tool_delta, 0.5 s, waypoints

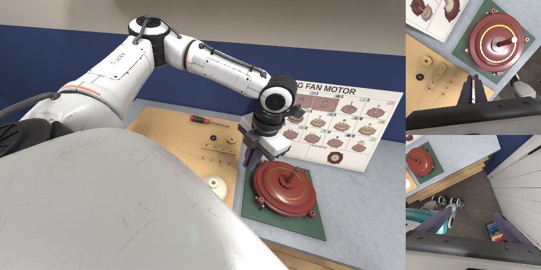R 401 93 -236, 0 100 0, 65 0 -76, 128. L 149 416 267, 0 100 0, 47 0 -88, 8. Base. Head 49 46. Camera 523, 0 72 70, 100 0 0

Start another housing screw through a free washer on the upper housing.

R500500500 L499554506500500459493 B500500500 E499500
